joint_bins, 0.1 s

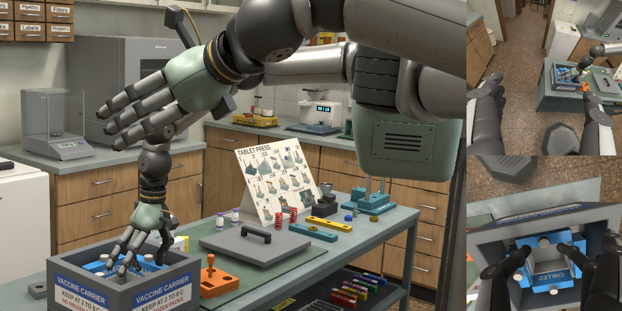R joints 86 11 -117 74 -60 2 95, 571 -55 158, 3 3 -100, 50 87 4, 41, tips 0 -31 145, 23 92 138, 0 28 146, -23 92 138. L joints 91 130 -67 142 -43 28 -166, 381 380 567, 73 -45 -52, -44 -89 14, 126, tips 0 76 145, 23 -74 147, 0 -74 147, -23 -74 147. Torso joints 919. Base. Camera 87 1114 678, 24 -95 -20, -97 -25 5

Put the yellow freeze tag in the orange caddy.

133 133 129 133 125 132 135 86 128 128 128 128 130 127 128 128 128 128 130 126 128 128 128 128 128 128 128 255 128 128 128 128 128 128 128 128 128 128 128 128 128 128 128 128
